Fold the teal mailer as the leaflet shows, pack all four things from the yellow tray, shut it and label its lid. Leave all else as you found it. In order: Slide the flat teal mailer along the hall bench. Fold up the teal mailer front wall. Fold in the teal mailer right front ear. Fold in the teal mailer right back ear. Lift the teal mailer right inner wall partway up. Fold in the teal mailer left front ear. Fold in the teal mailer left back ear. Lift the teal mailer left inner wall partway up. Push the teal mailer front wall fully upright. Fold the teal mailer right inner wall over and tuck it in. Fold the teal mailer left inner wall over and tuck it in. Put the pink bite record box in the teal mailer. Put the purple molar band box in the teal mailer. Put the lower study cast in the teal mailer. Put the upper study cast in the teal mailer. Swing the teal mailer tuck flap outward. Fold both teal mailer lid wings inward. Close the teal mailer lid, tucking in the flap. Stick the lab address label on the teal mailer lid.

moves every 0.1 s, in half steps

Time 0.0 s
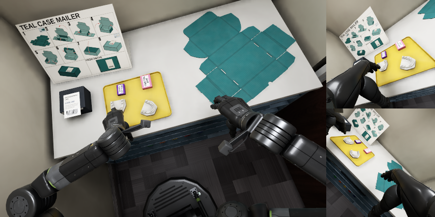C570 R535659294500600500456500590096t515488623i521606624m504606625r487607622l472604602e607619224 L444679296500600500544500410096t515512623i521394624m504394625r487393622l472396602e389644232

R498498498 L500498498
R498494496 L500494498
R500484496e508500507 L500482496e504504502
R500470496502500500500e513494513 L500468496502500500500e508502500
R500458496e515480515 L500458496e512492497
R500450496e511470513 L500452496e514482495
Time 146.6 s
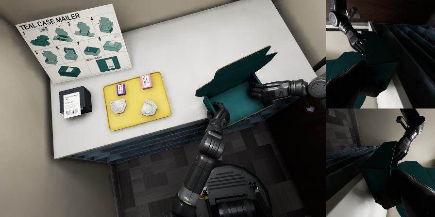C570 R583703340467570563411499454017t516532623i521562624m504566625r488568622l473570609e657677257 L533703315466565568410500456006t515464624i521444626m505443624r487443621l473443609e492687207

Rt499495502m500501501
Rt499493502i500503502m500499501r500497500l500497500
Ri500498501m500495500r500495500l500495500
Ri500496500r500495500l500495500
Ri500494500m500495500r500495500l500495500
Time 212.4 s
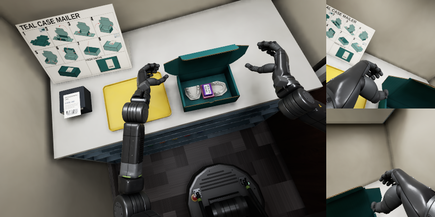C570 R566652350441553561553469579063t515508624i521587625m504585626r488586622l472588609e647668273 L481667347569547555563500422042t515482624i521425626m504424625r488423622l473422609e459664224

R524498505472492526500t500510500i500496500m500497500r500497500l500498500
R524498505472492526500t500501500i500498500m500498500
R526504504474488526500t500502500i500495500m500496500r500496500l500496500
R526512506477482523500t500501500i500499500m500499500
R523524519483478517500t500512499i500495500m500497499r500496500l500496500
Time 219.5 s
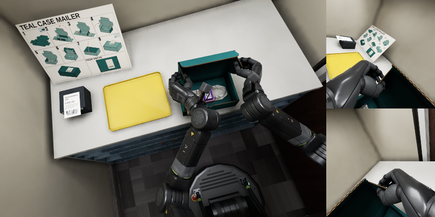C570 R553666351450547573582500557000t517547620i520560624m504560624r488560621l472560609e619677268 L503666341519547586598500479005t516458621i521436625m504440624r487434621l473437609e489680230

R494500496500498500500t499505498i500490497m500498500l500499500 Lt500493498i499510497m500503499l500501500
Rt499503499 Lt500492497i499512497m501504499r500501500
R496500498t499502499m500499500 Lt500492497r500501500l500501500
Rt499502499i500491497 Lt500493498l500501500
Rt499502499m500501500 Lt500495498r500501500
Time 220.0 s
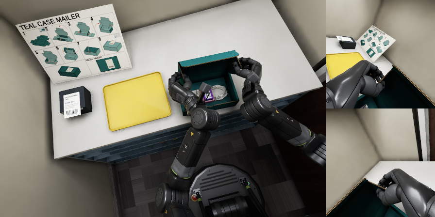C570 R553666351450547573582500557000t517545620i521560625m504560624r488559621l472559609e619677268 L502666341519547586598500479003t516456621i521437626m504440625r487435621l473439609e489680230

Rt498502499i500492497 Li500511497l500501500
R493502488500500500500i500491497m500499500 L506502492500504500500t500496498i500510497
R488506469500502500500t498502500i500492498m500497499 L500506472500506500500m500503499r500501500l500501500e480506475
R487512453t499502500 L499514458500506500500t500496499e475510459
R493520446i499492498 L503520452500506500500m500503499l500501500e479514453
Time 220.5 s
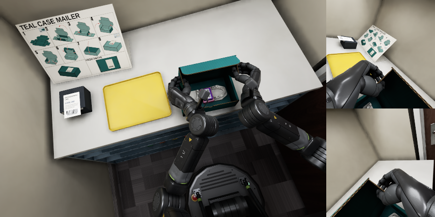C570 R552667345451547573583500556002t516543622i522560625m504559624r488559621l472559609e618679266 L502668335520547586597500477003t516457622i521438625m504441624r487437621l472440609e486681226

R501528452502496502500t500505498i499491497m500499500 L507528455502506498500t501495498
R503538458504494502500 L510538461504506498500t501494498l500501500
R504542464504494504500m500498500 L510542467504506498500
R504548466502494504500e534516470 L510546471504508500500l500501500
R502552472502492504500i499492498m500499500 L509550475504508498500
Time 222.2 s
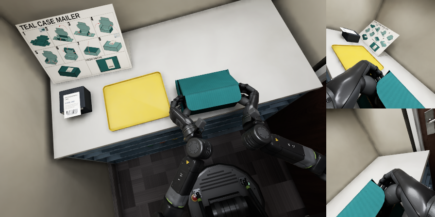C570 R554683332444540572579500561007t516540622i521564625m504560625r488562621l472562609e630686253 L503683323528541587595500470002t516458622i521439625m504442625r487437621l473443609e482686205

Rt499492501i500505500m500506500r500506500l500507500
Rt499489502i500506500m500508501r500505501l500508500
Rt499490502i500506500m500507501r500504501
Rt500492501m500503500
R502498498t500493501m500501500r500502500l500502500
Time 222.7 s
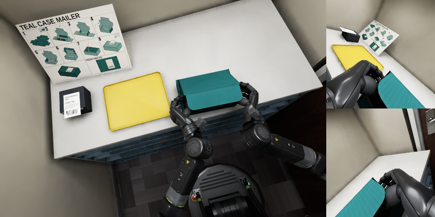C570 R553683332444540572579500562028t515528624i521571625m504569625r488567622l472570609e630686253 L504683323528541587595500470002t516457622i521439625m504442625r487437621l472443609e482686206

R513496477t500494501i500499500 Lt502492497
R527492454500498498500t500495500i500499500m500502500r500503500l500503500
R553482443497492490500t500498500e563498478
R573472445495486480500t500499500i500501500m500502500r500503500l500503500e588486491
R566464462492480474500e583474509
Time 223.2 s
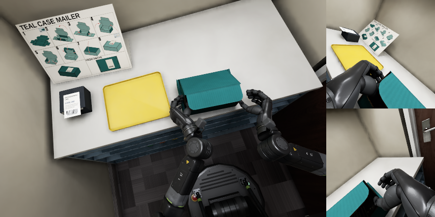C570 R564680321443547567574495567034t515522625i521571625m504571625r488571622l472574609e641685249 L504683323528541587595500469002t517457622i521440625m504441625r487437621l472443609e482686206

R547458479490476471500t500498500i500502500m500502500r500502500l500502500
R520450495490476469500
R500444500490476469500i500502500m500502500r500502500l500502500 L500502502500500500500
R488440503490476469500t501499500m500502500
R484440503490474469500t501498500i500502500m500502500r500503500l500502500e478464573
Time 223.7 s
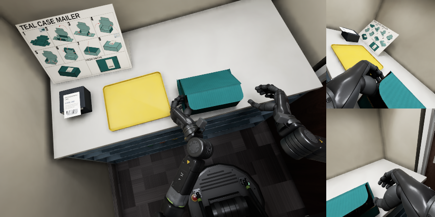C570 R567667318446567550555484582038t515520624i521574625m504574625r488574622l472576609e648678260 L504683323528541587595500469002t517457622i521440625m504442625r487437621l472443609e483686206

R480444503490474469500e472460574
R478448501490476469500t500497500i500502500m500502500l501502500e468460570
R476460501490476471500i500502500r500501500
R474472502490476471500t500498500i500502500m500502500r500502500l500502500
R466484502490476469500t500498500i500502500m500502500l500502500 Lt500492497i499506499m500502500l500501500
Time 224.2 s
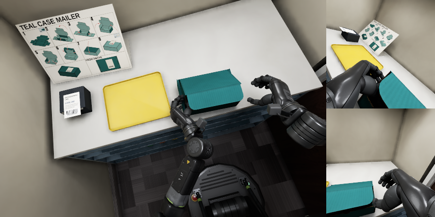C570 R561658318457584533531480593044t515517624i521576625m504576625r488577622l473579609e640669276 L504683323528541587595500469002t518457622i521440625m504442625r487437621l472443609e483686206

R456492503490474469500t500498500i500502500m500502500r500502500l500503500
R444496507490474469500t500497500i500502500m500502500r500502500
R436498508490476469500i500502500m500502500r500502500l500502500
R427498511490476471500t500497500i500503500m500503500r500503500l500502500
R421500511490476471500l500502500e426454537
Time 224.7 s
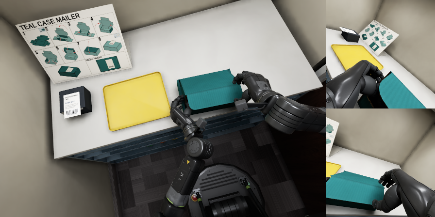C570 R546658319477596517505484599051t515514624i521580625m504580625r488580622l473582609e625660286 L504683323528541587595500470001t517458622i521440625m504442625r487437621l472444609e483686206

R417502511490476471500t500497500i500503500m500503500r500503500l500503500e430436540 Lt500490496i500506498m500502499l500501500
R415504511490474471500e434420542
R417510511490476473500t500497500i500503500m500503500r500503500l500503500e440418536
R429520510493480476500i500502500e448428527
R456536507495488486500e473456516
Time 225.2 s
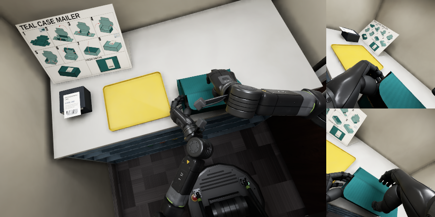C570 R527662322499600507483493598059t515510625i521583625m504584625r488584622l472586609e608642295 L504683323528541587595500469001t517458622i521441625m504442625r487437621l473445609e483686206

R484546503e498490504
R502544500e510514495
R506536500 Lt500492497i500504499
R504522498 Lt500497499i500502500m500501500
Lt500501500i500499500m500499500r500499500l500499500
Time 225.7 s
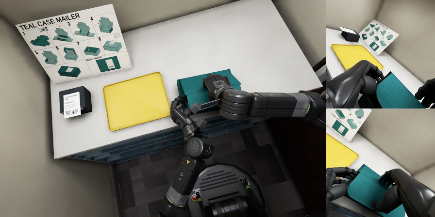C570 R526670322499600506482494598059t515510624i521584625m504584625r488584622l472587609e609643295 L504684323528541587595500469002t517458622i521440626m504442625r487437621l473445609e483686206

Lt500501500i500499500r500498500l500498500
Lt500502500i500498500m500498500r500497500l500497500
L502496500t500502500i500497500m500497500r500497500l500497500
Lt500507500i500494499m500494500r500494500l500493500
Rt501500500 Lt499513501i500494500m500493500r500494500l500490500
Lt498516501i500496500m500494500r500497500l500492500
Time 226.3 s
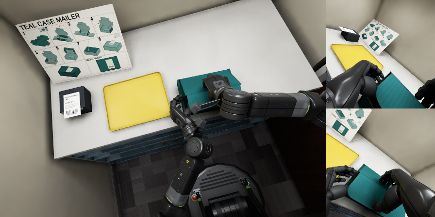C570 R526670322499600506482494598059t514509624i521584625m504584625r488584622l472587609e609643295 L504684324528541587595500469016t517465623i521434625m504436625r487430621l473437609e482686206

Lt498515502r500501500l500493500
L504496494t499512501i500499500m500498500l500495500
L502494474t499508501
Rt502502500 L495492454i500499500m500498500r500500501
L461486454496508502500t500502500e439476456
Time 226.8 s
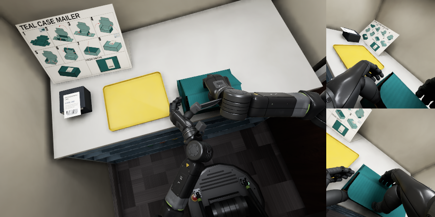C570 R526670322499600505482494598060t514509624i521584625m504584625r488584622l472587609e609643295 L503683319528541587595500469036t514482625i521432625m504432625r487431621l473429609e482686202

Rt502502500 L430482468492520506500t501495500
Rt502502500 L423480487489530509500t501494500
L442484500487534509500t501496500m500501500
L465488518485534509500t501497499i500501500m500500501
L484492537485534509500t501493499i499504500m500502500r500501500l500501500
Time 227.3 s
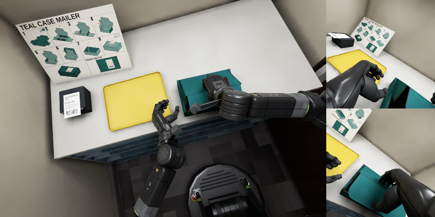C570 R526670322499600506482494598059t516510624i521584625m504584625r488584622l472587609e609643295 L489680316545551574585501447031t515477624i521431625m504431625r487430622l473429609e457670197

Rt501501500 L491494555485534509500t500499500i499500500m500499500
Rt500501500 L490496565485534509500t500495499i500502499m500501499r500502500l500502500
L488496573485536509500t499500500i501500500m500502500
Rt499501500 L491496577485536509500t500499500i500501500m500501500r500503500l500503500
Rt499501500 L493494581487534509500t500496500i500503500m500501500e488434593
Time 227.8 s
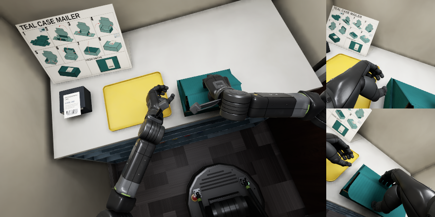C570 R526670322499600506482494598059t516510624i521584625m504584625r488584622l472587609e609643295 L487680332559563550565499424025t515473624i521434625m504433625r487433622l473431609e448655215

Rt499501500 L499496584487534509500t500498500i500503500m500504500r500503500l500503500e504440600
L523498587487532509500t500498500
Rt499501500 L554498589489530509500t500499500m500501500r500503500l500503500
Rt499501500 L579502583488526507500t500501500i500501500m500501500
L587504575490522507500t500498500i500503500m500503500r500503500l499503500
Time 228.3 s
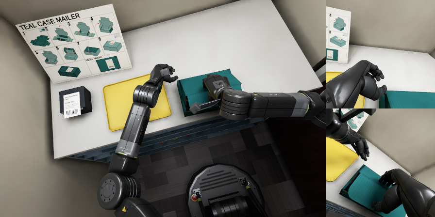C570 R526670322499600506482494598059t516510624i521584625m504584625r488584622l472587609e609643295 L495681353565571526543493410019t515470624i521437625m504435625r487437622l473435609e456645241

L590506569492520506500
Rt498501500 L588512563494516506500m500503500
L569528544496512504500t500501500i500499500m500499500
L550544525496506502500t500497500i500502500m500501500
L524556503498502502500t500500501i500501500
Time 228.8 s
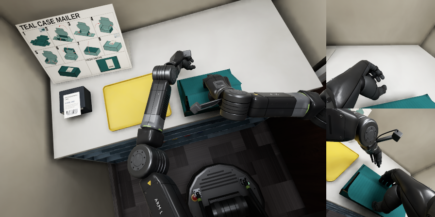C570 R526670322499600506482494598059t515510624i521584625m504584625r488584622l472587609e609643295 L513687366566574513531489406015t515469624i521439625m504438625r487439622l472437609e476644258

L511556485t500499500m500501500
L504544474t500494498i500503499m500502499e491520483
Rt500501501 L504522474t500498500i499500500m499500500
L505506482t500495499i500502500m500501500
Lt501492498i500504499m500502500
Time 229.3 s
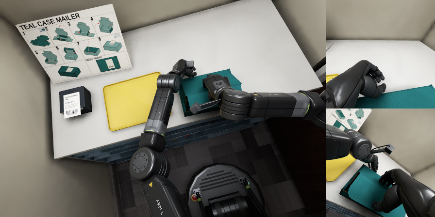C570 R526670322499600506482494598058t514511625i521584625m504584625r488584622l472587609e609643295 L515696362565575513531489406009t516464623i521441625m504440625r487439622l472437609e475648255

Rt501500500 Lt499503501i500499500m500500501
Lt499505502i500497501
hold
Lm500499500
Lt500503501
R504498498t501500499 Lt500503500
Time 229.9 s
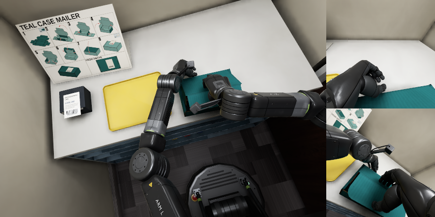C570 R526670322499600506482494598059t515510625i521584625m504584625r488584622l472587609e609643295 L515696362565575513531489406011t515465625i521440626m504440626r487439622l472437609e475648255

hold
hold
hold
R510504495516500503500t500501500i500499500m500499500r500499500l500499500
R520512493530498506500t500502500i500498500m500498500r500498500l500498500 Lt500503501
R521518491539498508500t500506500m500499500
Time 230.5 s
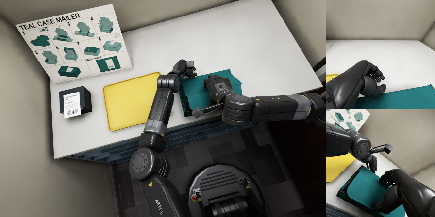C570 R528671322497599516482484597058t516510624i521583625m504583625r488583622l472585609e612645295 L515696362565575513531489406012t515466624i521440626m504440626r487439622l472437609e475648255

R516518493541498508500t500509500i500496500m500498500r500495500l500495500
R510518495541500508500
R506520498541500508500t499507500i500496500m500498500r500495500l500495500e514516493
R504520502539500508500t499507500i500496500m500497500 Lt499502500
R504520504539500508500i500496500r500499500l500497500 L502498498
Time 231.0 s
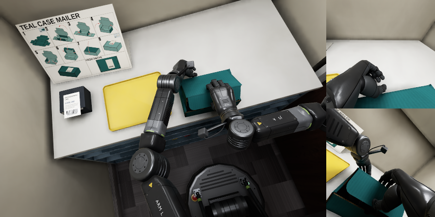C570 R529675322490587548483451586050t516516624i521580625m504581625r488578622l472579609e616650293 L515696361565575513531489406012t515467625i521440626m504440626r487439622l472437609e475648255

R504520504539500508500t499507500i500496500m500497500r500499500
R502518504541500508500t499507499i500496500m500497500l500497500
R502518502539500508500t499507499i499496500e495516490
R504520500537500508500i499496500m500498500l500498500e493514490
R506530494532500506500r500499500
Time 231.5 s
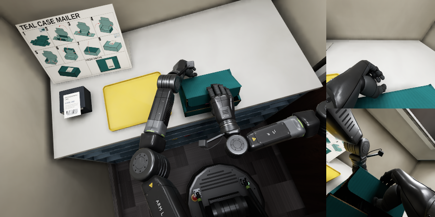C570 R529678323485567573487425565043t516520624i521577626m504578625r488578622l472575609e616654290 L515696361565575513531489406012t515466624i521440626m504440626r487439622l472437609e475648255

R507538488522500505500i500496499m500498499
R507528486500500500500
R506510492478502495500m500497500l500498500
R504504492467502492500t500501500i500499500m500499500l500499500 Lt499503501
R505508488470500494500t500499500i500501501m500501501r500501500l500502500e504494506
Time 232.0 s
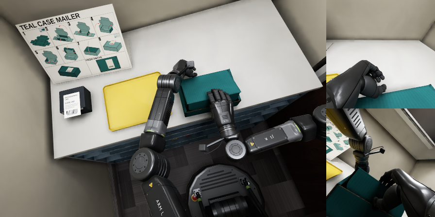C570 R530684320486569571487428568042t516520624i521577625m504577625r488577622l472574609e616657288 L515696362565575513531489406012t515467624i521440626m504440626r487439622l472437609e475648255

R505514486478500495500t501498500i500502501m500502500r500502500l500503500
R505516486486500497500t500499500i500499500m500501500r500501500l500502500
R505520486492500498500t500499500i500499500r500501500l500501500 Lt499501500
R505524486494500498500t500497500i499501500m500502500r500503500l500503500
R505528486492500498500t500491500i500505499m500506499r500507500l501507500
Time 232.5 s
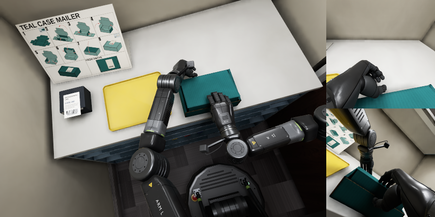C570 R530688317488578561485437576048t516518624i521582626m504582626r488580622l472577609e617658288 L515696362565575513531489406014t515468625i521440626m504440626r487439622l472437609e475648255

R503530486488500497500t499491500i500505499m500506499r500506500
R503530490484500497500m500504499r500503500l501504500 Lt499500500
R504526494482500497500m500502500l500504500
R504520498484500497500i500498500m500500501
R502516498490500499500i500497500m500499501
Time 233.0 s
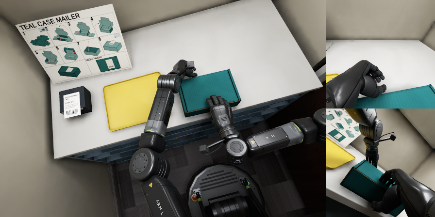C570 R531695315490585551483448584064t515510624i521588625m504589625r488585622l473586609e618660286 L515696361565575513531489406013t515467625i521440626m504440626r487439622l472437609e475648255

R502510498i500496500m500498500
Rm501497500 Lt500500499
Ri500496501m501495501
R502506500496500498500i500495501m501494501
Rm500494501e498494504
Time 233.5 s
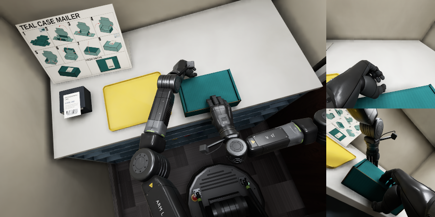C570 R531696314490586550483449584064t515509624i521587625m504590625r488585622l473587609e618661286 L515696361565575513531489406011t515466624i521440626m504440626r487439622l472437609e475648255

Ri499494500m500493501
Rm500493501 Lt500502501
Rm500492501 Lt500502501
R502506498i500494500 L496482502t500505501i500497500m500497500r500497500l500497500
R502502498m501491500 L489456511t500506501
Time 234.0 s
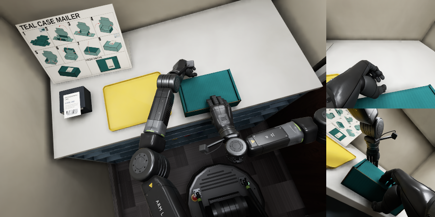C570 R531695315490586550483449584062t515509624i521585625m504589626r488585622l473587609e618660286 L515694362565575513531489406016t515469624i521438626m504438625r487438622l472435609e475648255

R502498498 L483438511t500507500i500495500m500495500r500495500l500495500
R502494496m501491499 L482440503t500503500
R502490494498500500500 L483450489t500502500i500496500m500496500r500496500l500496500
R502488494i500498500m500493499 L485454481t500502500i500496500m500497500r500497500l500497500
R502484496i500501500 L480460471t500503500i500496500m500496500r500496500l500496500
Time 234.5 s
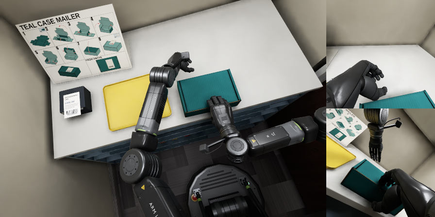C570 R531694314490587549483450585056t515509624i521580626m505580625r488585622l473587609e618659287 L510681361565575513531489406027t515474625i521432626m504432625r487432622l472430609e470643255

R502482498i500503500m499502500 L474464462t500504500i500496500m500496500r500496500l500496500
R502482498i500503500m499504500 L459472448502500500500
R502484498i500502500m500504500 L438484434504502504500e432496436
R504484496m500502500r500499500 L421494427508502507500e427494422
R506482494 L413496427513504513500
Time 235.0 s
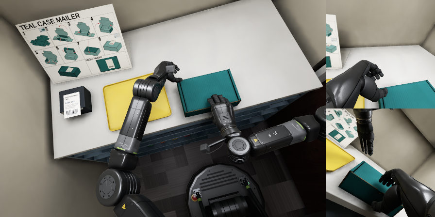C570 R531690314490587549483450585059t515509624i521584626m504583625r488585622l473587609e618658287 L495677347562577516531495405034t514477625i521429626m504429626r487428622l472426609e455642241

R508480494t500501500l500499500 L412496429517504517500
R508480496 L412494433519504519500
R508480496i500499500r500499500 L412496435521504519500
R510482495 L408496435523506521500
R510482493t500501500m500499500e502490508 L408496437523506523500
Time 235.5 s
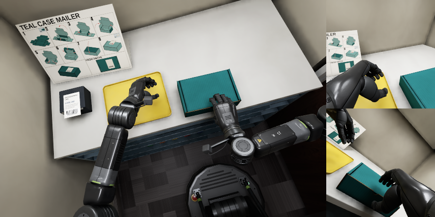C570 R533686312490587549483450585058t515510624i521583626m504583625r488584622l473585609e619657288 L471677331549582529526517405034t514477625i521429626m504429626r487428622l472426609e441640219

R508480496 L408496439526504524500
R508482496 L408498439526504524500
R508484494 L406498440526504524500
R506488494 L406498442526506524500
R504490494m500501500 L408498441526506524500
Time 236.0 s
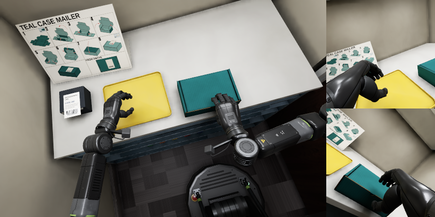C570 R534682311490587549483450585057t515511624i521583626m504583625r488583622l473585609e620656290 L446677317533582546516543411034t514477625i521429626m504429626r487428622l472426609e435635198

R504492492t500499500i500501500r500501500 L408498443526506524500i500501500r500501500l500501500e514540437
R504492492 L409498445526504526500
R506492494l500501500 L406500444528504526500t501500500
R506492494 L404500442528506528500
R506490494t500499500m500501500l500501500 L402500442528506528500t500499500m500501500
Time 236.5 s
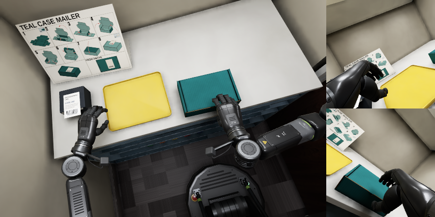C570 R535681310490587549483450585059t515510624i521584626m504583625r488584622l473586609e620655290 L421677303518575563501564423034t515478625i521430626m504429626r487429622l472427609e441649185

R504490492 L400500442530504528500
R502492494 L419500453523504523500e521536515
L458500476513502513500e505512512
L488496495e498498506
Le498498502
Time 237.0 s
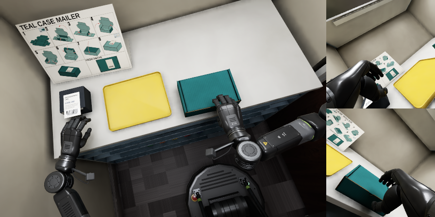C570 R534680309490587549483450585060t515509624i521584626m504584625r488584622l473587609e619655290 L407677296510568573491574433032t515477625i521430626m504430625r487429622l472427609e446657187

R504498500
Ri500501500
Rt513505501i501509499m500503501r500501500
Rt539526496i502527495m500514501r499510500l499502499
Rt553550481i504544484m500539498r498527498l496511496
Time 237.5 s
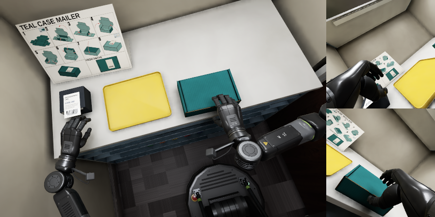C570 R535680309490587549483450585060t543523624i522603623m504594626r487591622l472588609e619655290 L407677296510568573491573433032t515477625i521430626m504430625r487429622l472427609e446656187

Rt540568463i504543477m500557483r496545487l492522490
Rt502571454i503528481m500550477r496546479l490528482
Rt487548467r497526484l492523481
Rt485524482i501508492m501510490r499511491
Rt493506496m501503496r499505494l498507493
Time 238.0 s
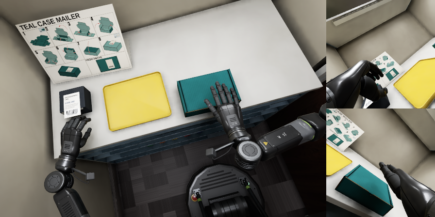C570 R535680309490587549483450585029t559603574i526641599m504652604r483641602l461621587e619655290 L407677296510568573490573433032t515477625i521430626m504430625r487429622l472427609e446656187

Rt495502500r499505494
Rm500501499 B507505508
Rr500502498l500501499 B520513521
Rl500501498 B531520534
L491508511 B534523537
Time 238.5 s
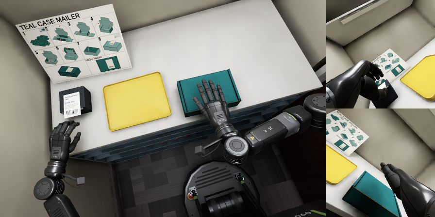C570 R520679313486586548477450583030t555604575i526643597m505653602r482645597l460623585e608655298 L393676291505568573495574432032t515477625i521430626m504430625r487429622l472427609e440656186

B528520531
Rl500501499 B516511517
hold
hold
Rl499501498
